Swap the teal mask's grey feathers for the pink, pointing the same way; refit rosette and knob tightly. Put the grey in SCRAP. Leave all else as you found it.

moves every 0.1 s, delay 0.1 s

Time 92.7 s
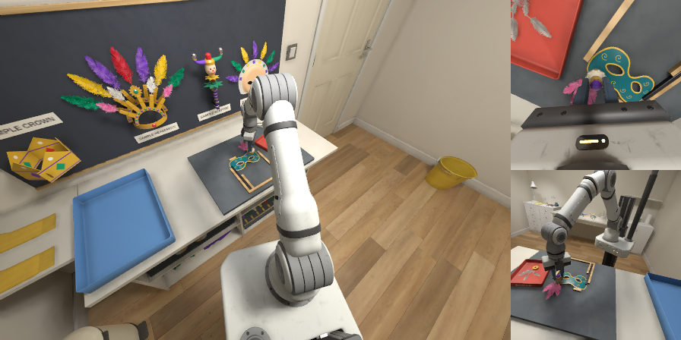C550 R494661428500600500480500402025e510549354

R500500500500522500500
R500500500500542500500
R500500500500553500500
R500500500500555500500
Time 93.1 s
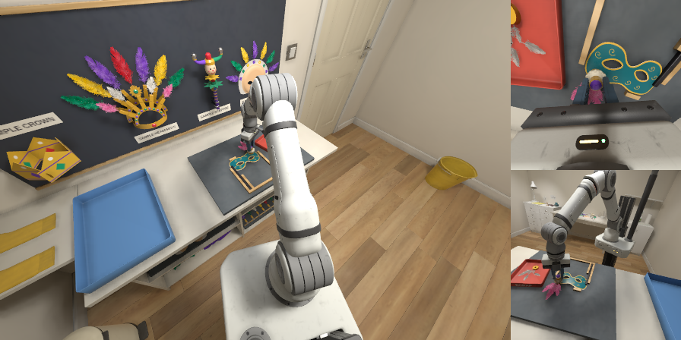C550 R494661428500600500443500418025e510549354

R500500500500555500500
R500500500500555500500
R500500500500555500500
R500500500500555500500
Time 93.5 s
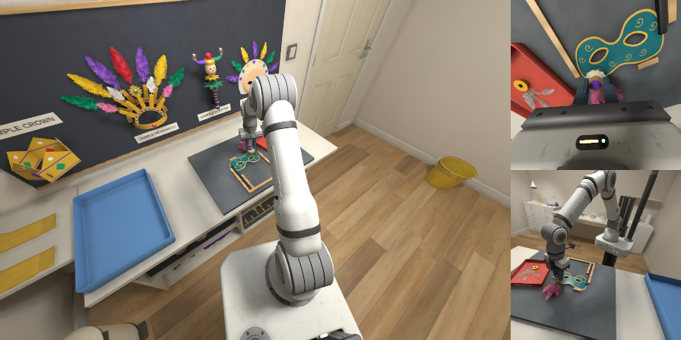C550 R494661428500600500401500483025e510549354

R500500500500555500500
R500500500500555500500
R500500500500554500500
R500500500500554500500
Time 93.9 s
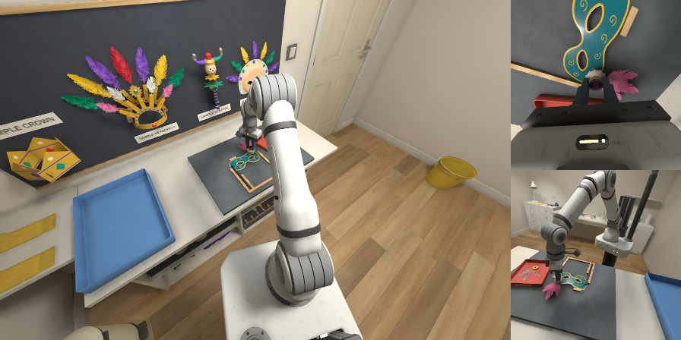C550 R494661428500600500419500559025e510550354

R500500500500555500500
R500500500500555500500
R500500500500555500500
R500500499501555500500
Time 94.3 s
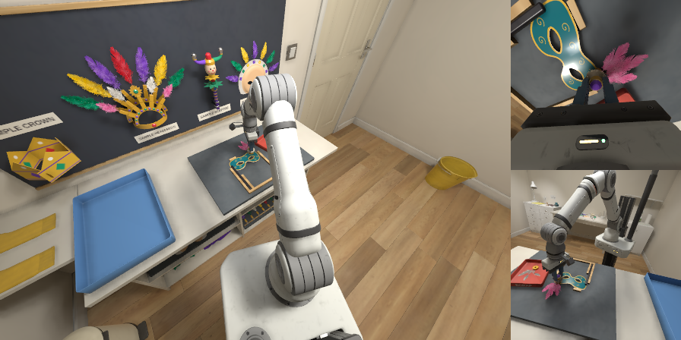C550 R494661428500600500485500599025e510550354

R500500499501555500500
R500500500500555500500
R500500500500555500500
R500500500501552500500
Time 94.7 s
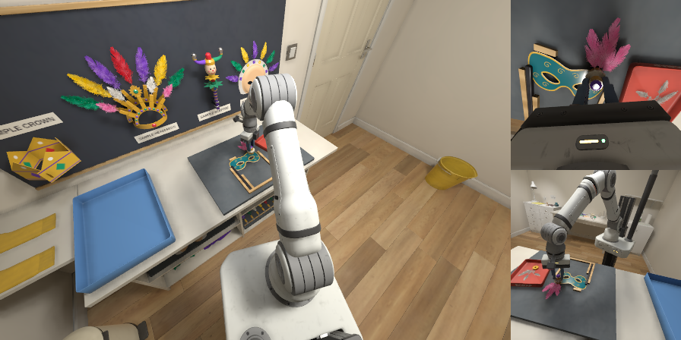C550 R494661428500600500560500580025e510550354

R500500499500534500500
R500500499500514500500
hold
hold
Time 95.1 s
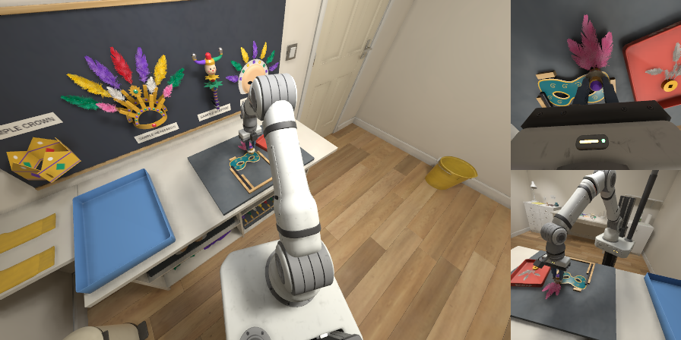C550 R494661428500600500586500552025e510550354

hold
hold
hold
R499500499500501500517
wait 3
R501499500
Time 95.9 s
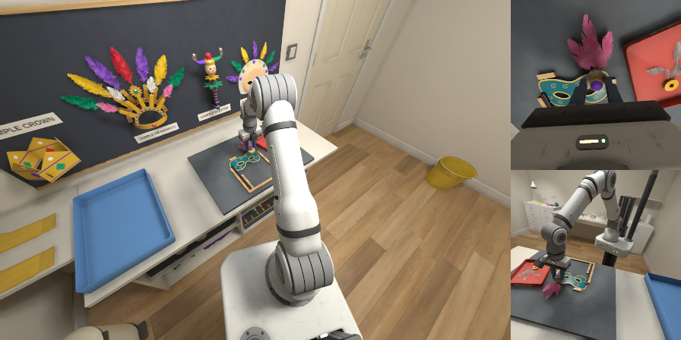C550 R494662428500600500586500551039e510550354

hold
R500495500
R500487500
R500478499503498502538
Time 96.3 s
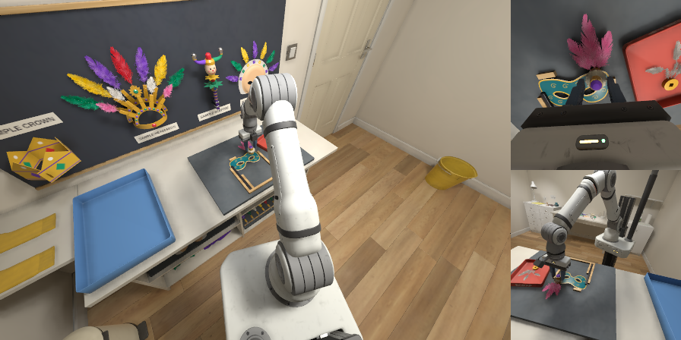C550 R494661428500600500586500551041e510549353

R500472498507496506500
R501472497510494509500
R501475496512493510500
R500478495512493510500
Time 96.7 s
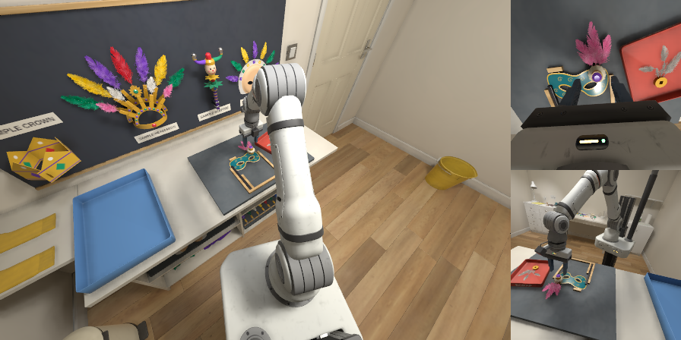C550 R494651428493599509583501555061e513541347

R500479493512493510500
R501480492512493511500
R501480491512493511500
R502481490512493510500
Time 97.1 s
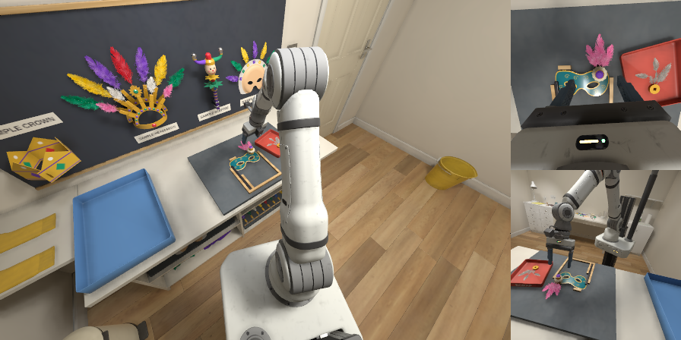C550 R494642425477594525577503564079e518532336

R502482489512494509500
R502481488511494509500
R501479486510494509500
R501483488508495507500
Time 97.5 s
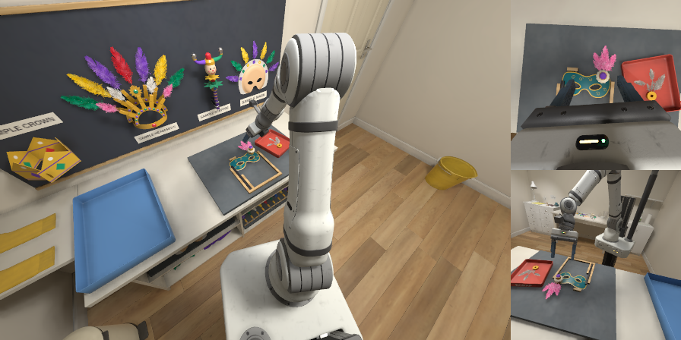C550 R495634420462584537571501571079e523525327

R500491494505497504500
R500498499
hold
hold
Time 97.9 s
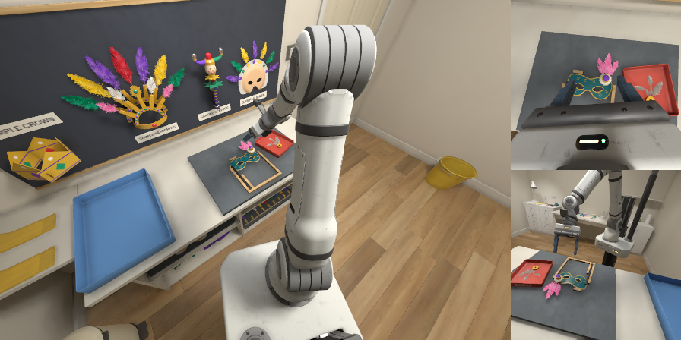C550 R495630417454579542567500574079e525523322

hold
hold
hold
hold
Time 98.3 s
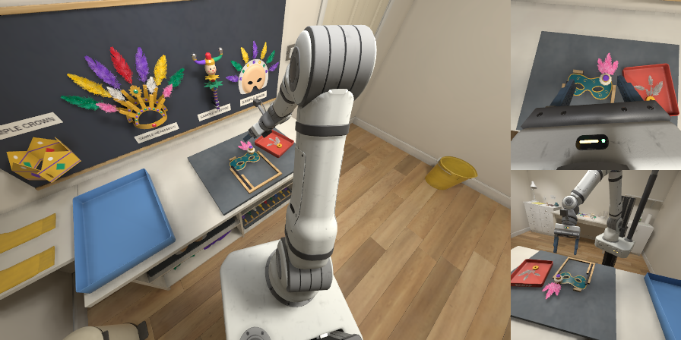C550 R495630417454579542567500574079e525523322

hold
hold
hold
hold
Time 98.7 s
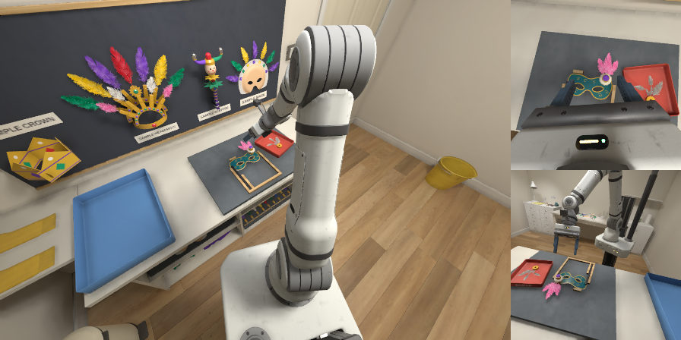C550 R495630417454579542567500574079e525523322

done
